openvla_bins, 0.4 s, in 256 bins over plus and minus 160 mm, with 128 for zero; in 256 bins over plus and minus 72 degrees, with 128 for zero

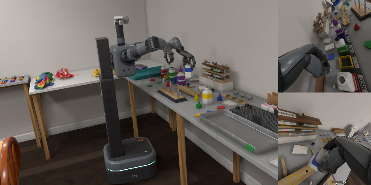R 394 -205 2090, 10 95 28, 81 9 -57, 47, tips 17 13 123, 26 77 125, 6 77 125, -14 42 56. L 299 -307 2643, 11 95 29, -73 -13 67, 17, tips 17 -29 123, 25 -63 124, 6 -62 124, -13 -42 57. Base. Camera 669, -10 -95 -29

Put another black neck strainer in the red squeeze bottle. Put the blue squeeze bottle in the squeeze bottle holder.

122 83 200 125 100 119 86 128 128 128 128 128 128 128 128 128 128 128 128 93 121 144 130 145 133 7 128 128 128 128 128 128 128 128 128 128 128 128 128 128 128
